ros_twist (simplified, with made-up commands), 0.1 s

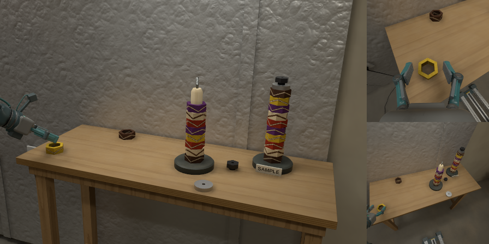R 905 399 62, 73 -37 -57, -45 -89 0, 70. Camera -42 -410 506, 90 31 -31, 34 -94 3

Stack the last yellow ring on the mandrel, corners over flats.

twist: {linear: {x: 0.032, y: -0.014, z: -0.100}, angular: {x: 0.00, y: 0.00, z: 0.00}}
gripper: {position: 0.070}
